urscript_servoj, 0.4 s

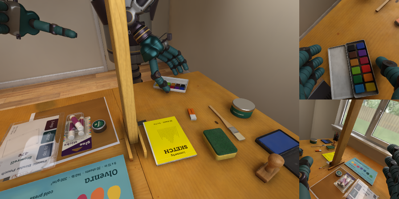R joints 70 39 3 122 78 77 -109, 529 -444 319, 85 53 -7, 52 -78 35, 202, tips 0 -119 232, 37 116 235, 0 116 235, -37 116 235. L joints 2 77 26 117 67 -84 64, 575 74 46, 40 48 -78, 64 -76 -14, 151, tips 0 91 232, 37 -88 235, 0 -88 235, -37 -88 235. Torso joints 185. Camera 1204 -286 413, -77 28 -58, 36 93 -2
servoj([1.2173, 0.6820, 0.0547, 2.1308, 1.3699, 1.3392, -1.8978]) # right
rq_move(0) # right
set_thumb([0.000, -0.119, 0.232]) # right
set_index([0.037, 0.116, 0.235]) # right
set_middle([0.000, 0.116, 0.235]) # right
set_ring([-0.037, 0.116, 0.235]) # right
servoj([0.0370, 1.3498, 0.4536, 2.0494, 1.1687, -1.4592, 1.1158]) # left
rq_move(64) # left
set_thumb([0.000, 0.091, 0.232]) # left
set_index([0.037, -0.088, 0.235]) # left
set_middle([0.000, -0.088, 0.235]) # left
set_ring([-0.037, -0.088, 0.235]) # left
set_torso([0.185])

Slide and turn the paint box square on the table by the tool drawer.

servoj([0.0376, 1.3615, 0.4465, 2.0373, 1.1661, -1.4514, 1.1154]) # left
rq_move(63) # left
set_thumb([0.000, 0.092, 0.232]) # left
